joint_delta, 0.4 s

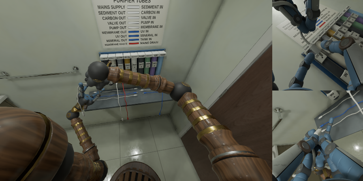R joints -11 79 -72 106 41 -88 -108, 527 412 1193, 50 55 -67, -60 -34 -72, 5, tips 0 -8 182, 7 5 183, 0 17 175, -7 5 182. L joints 86 -3 -33 114 118 -75 -8, 543 452 1132, 71 -44 54, -29 -89 -34, 28, tips 0 24 179, 153 0 150, 0 -24 179, -146 0 158. Torso joints 338. Base. Head 15 44. Camera 115 25 1586, 69 19 -70, 26 -97 0

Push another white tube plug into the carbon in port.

R501500500501500501499495t500516491i478496488m499494497r519495488 L500500500499501499503499t500500500i505500492m500500500r500500500 B500500500 E499500
